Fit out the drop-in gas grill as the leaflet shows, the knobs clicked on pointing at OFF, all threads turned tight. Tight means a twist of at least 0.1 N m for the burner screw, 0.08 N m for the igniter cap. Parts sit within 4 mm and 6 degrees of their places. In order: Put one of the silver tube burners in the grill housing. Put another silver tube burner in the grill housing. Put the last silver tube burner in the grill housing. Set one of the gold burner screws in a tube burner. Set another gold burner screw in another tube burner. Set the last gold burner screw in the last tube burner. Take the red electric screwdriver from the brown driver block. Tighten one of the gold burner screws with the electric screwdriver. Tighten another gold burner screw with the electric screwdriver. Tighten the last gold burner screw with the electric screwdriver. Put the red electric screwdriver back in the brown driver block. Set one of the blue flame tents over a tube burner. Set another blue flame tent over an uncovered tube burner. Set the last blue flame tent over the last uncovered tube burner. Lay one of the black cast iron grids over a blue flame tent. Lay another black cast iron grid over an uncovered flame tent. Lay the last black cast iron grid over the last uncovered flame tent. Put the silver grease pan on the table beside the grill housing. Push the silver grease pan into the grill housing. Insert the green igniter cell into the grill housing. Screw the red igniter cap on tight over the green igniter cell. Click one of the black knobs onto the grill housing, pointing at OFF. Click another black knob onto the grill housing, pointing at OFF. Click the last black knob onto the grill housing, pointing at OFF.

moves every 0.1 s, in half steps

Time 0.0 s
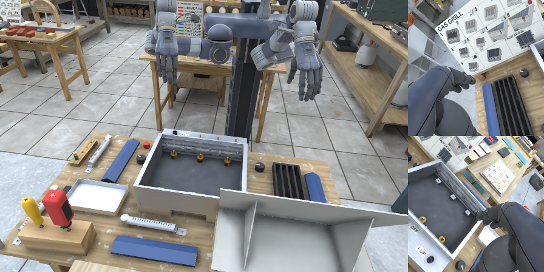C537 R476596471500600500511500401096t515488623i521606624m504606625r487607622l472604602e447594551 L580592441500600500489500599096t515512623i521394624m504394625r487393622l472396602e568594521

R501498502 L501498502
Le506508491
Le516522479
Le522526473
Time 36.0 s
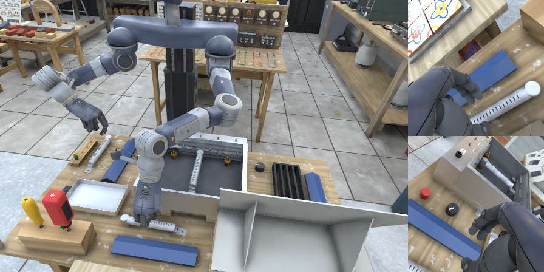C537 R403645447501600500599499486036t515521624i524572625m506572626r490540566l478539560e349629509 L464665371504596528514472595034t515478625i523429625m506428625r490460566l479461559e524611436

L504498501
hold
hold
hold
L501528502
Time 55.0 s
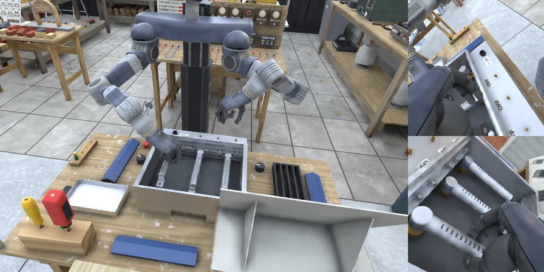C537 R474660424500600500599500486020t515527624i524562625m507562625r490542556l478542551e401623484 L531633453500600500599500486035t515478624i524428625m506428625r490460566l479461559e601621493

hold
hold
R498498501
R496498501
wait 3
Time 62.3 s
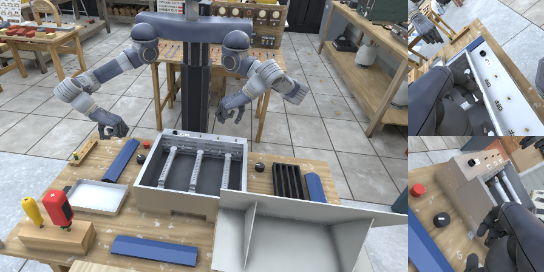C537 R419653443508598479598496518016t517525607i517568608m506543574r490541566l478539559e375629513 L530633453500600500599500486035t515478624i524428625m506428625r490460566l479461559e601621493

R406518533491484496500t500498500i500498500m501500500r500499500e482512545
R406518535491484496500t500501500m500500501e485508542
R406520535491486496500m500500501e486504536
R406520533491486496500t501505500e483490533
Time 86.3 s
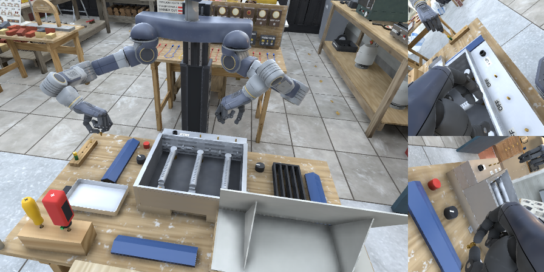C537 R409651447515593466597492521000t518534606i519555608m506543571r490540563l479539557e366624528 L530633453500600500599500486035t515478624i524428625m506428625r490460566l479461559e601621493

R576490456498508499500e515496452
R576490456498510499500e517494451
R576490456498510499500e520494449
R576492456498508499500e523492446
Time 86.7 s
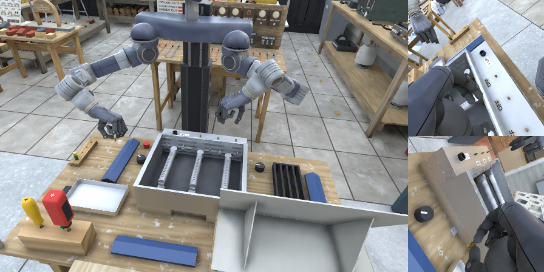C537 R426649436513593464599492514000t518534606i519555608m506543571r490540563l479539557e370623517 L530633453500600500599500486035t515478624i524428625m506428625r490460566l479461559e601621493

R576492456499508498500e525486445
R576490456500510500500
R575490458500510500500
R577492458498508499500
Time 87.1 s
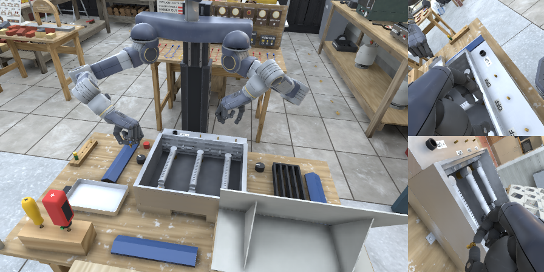C537 R441648427511593464599492508000t518534606i519555608m506543571r490540563l479539557e376619505 L531633453500600500599500486035t515478624i524428625m506428625r490460566l479461559e601621493

R576490456498508499500e541486445
R576490456498510499500e543478445
R576492456498510499500e547480448
R576490456498508499500e553482450
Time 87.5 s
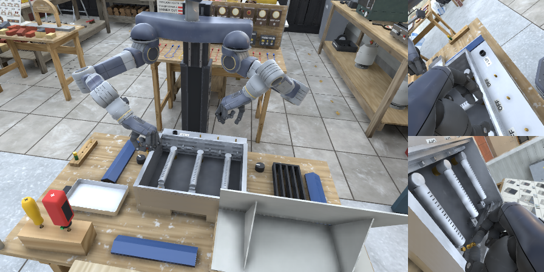C537 R458646417508593463600492501000t518534606i519555608m506543571r490540563l479539557e386615493 L531633453500600500599500486035t515478624i524428625m506428625r490460566l479461559e601621493

R576490456498508499500e558484451
R574490455498510499500e562482454
R573492457498510499500e565482457
R575490458498508499500e573480457
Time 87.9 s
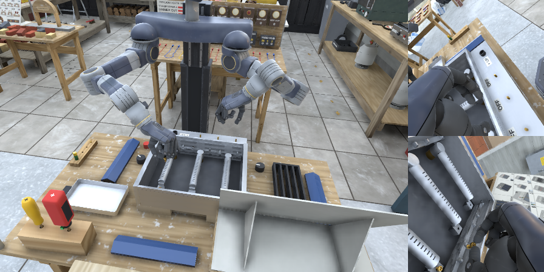C537 R477644405506593462599491494000t518534606i519555608m506543571r490540563l479539557e400611482 L531633453500600500599500486035t515478624i524428625m506428625r490460566l479461559e601621493

R575492458500508500500
R573498457498510499500
R568510460498510499500
R549538472
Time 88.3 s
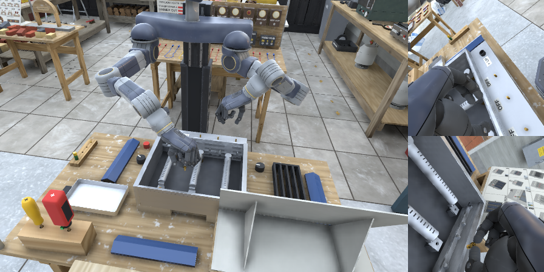C537 R494644396503593462599492487000t518534606i519555608m506543571r490540563l479539557e418608475 L531633453500600500599500486035t515478624i524428625m506428625r490460566l479461559e601621493

R527560484498502499500
R507560496e515526500
R498546501
R495538503
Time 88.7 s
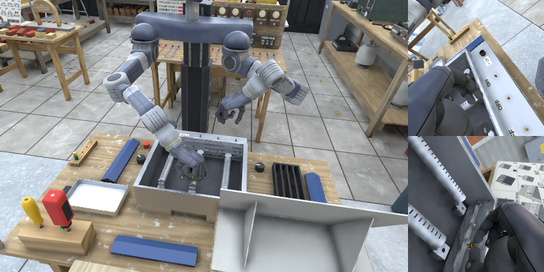C537 R497656393503592462599492486000t518534606i519555608m506543571r490540563l479539557e423613475 L531633453500600500599500486035t515478624i524428625m506428625r490460566l479461559e601621493

R499538504
R499536504
R497534503
R498520501
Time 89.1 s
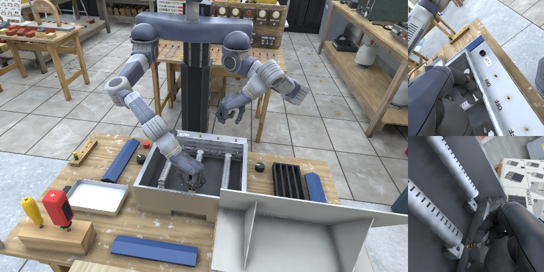C537 R497665393503592462599491486000t518534606i519555608m506543571r490540563l479539557e423618475 L531633453500600500599500486035t515478624i524428625m506428625r490460566l479461559e601621493

hold
hold
hold
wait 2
R497498505
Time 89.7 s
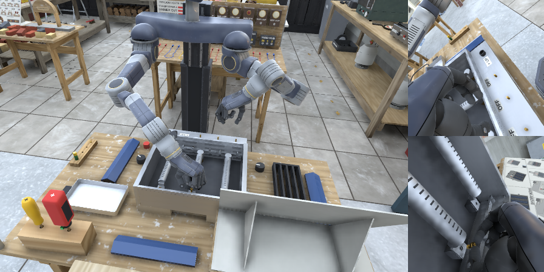C537 R497666393503592462599491486000t518534606i519555608m506543571r490540563l479539557e423619475 L531633453500600500599500486035t515478624i524428625m506428625r490460566l479461559e601621493

hold
R497498503
hold
hold
R498502501504500501500
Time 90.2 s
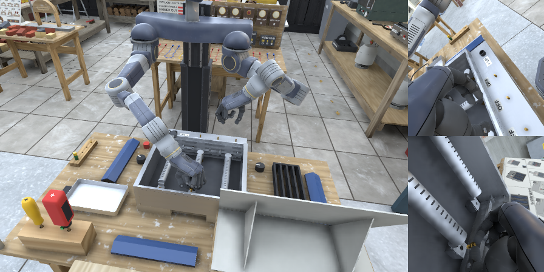C537 R497666393503593462599492486000t518534606i519555608m506543571r490540563l479539557e423619476 L531633453500600500599500486035t515478624i524428625m506428625r490460566l479461559e601621493

R498506499510500503500
R500508500512500501500
R499508502510500501500
R497506503
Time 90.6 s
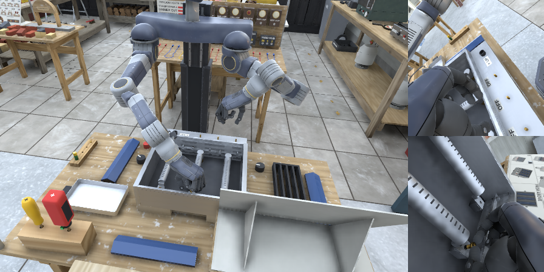C537 R497668393501595469599494486000t518534606i519555608m506543571r490540563l479539557e428618475 L531633453500600500599500486035t515478624i524428625m506428625r490460566l479461559e601621493

R497500503
hold
hold
R499498502
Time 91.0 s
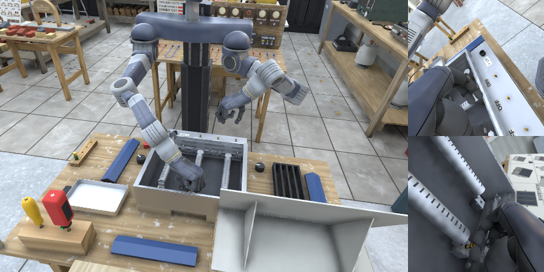C537 R497668393501595469599494486000t518534606i519555608m506543571r490540563l479539557e428618475 L531633453500600500599500486035t515478624i524428625m506428625r490460566l479461559e601621493

hold
R499498502
hold
hold
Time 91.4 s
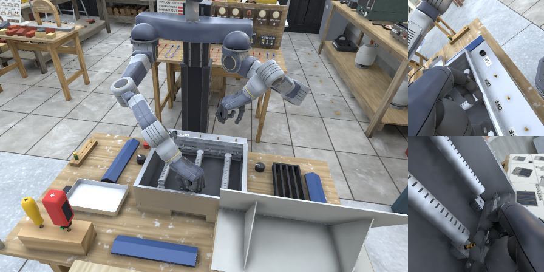C537 R497668393501595469599494486000t518534606i519555608m506543571r490540563l479539557e429618475 L531633453500600500599500486035t515478624i524428625m506428625r490460566l479461559e601621493

R499502504
R499506504
R499506504
R499506504
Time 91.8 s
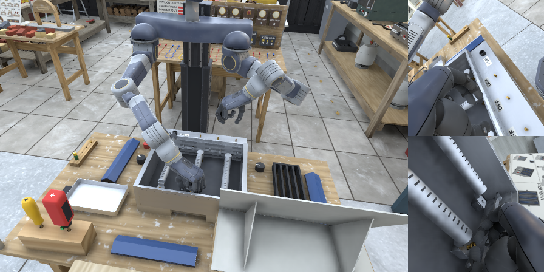C537 R497669393501595469599494486000t518534606i519555608m506543571r490540563l479539557e429619475 L531633453500600500599500486035t515478624i524428625m506428625r490460566l479461559e601621493

R497504503
R497502503
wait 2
Rt500501500i500499500
Rt501500500i500499500
Rt500498500i500502500
R499496502t500496501i500503500
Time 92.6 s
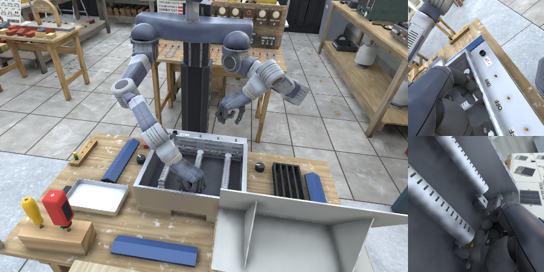C537 R497670393501595469599494486002t518533606i519556608m506543571r490540563l479539557e429619475 L531633453500600500599500486035t515478624i524428625m506428625r490460566l479461559e601621493

R499480502t500495500i500505500
R499464504i499508500m500500502r500500502l500500501
R497450503l500500502e498470493
R497444503t500501500m500500502r500500502
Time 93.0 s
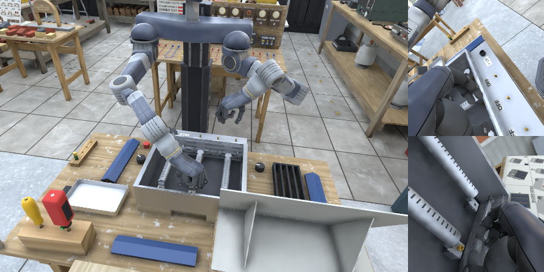C537 R497664393501595469599494486009t518529607i518563608m506543572r490540564l479539558e428616474 L531633453500600500599500486035t515478624i524428625m506428625r490460566l479461559e601621493

R497460503t500501500m500500502r500500502
Rl500500501
hold
hold
hold
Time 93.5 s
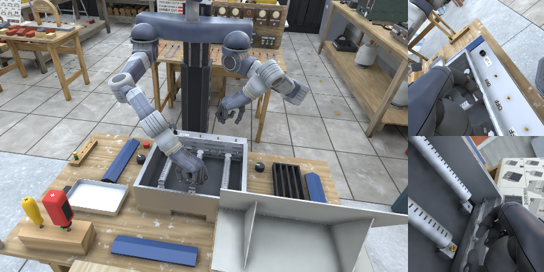C537 R497659393501595469599494486009t518530607i518564608m506543574r490540566l479539560e428613474 L531633453500600500599500486035t515478624i524428625m506428625r490460566l479461559e601621493

R489458511500496500500t500499500i500501500
R474424522498490499500
R447438538498488499500
R424474552500488500500e411504524
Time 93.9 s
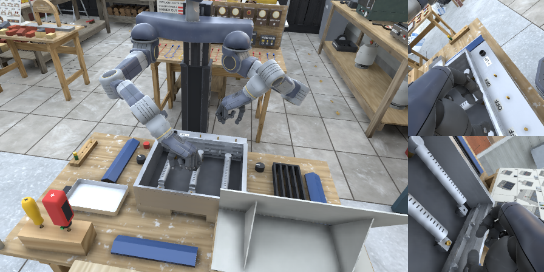C537 R491648397503595468599494491010t518529607i518565608m506543574r490540566l479539560e419610475 L531633453500600500599500486035t515478624i524428625m506428625r490460566l479461559e601621493

R414494560501488498500e402512534
R413504562499488498500e409520538
R415508562500488500500e415522548
R415508562500488500500
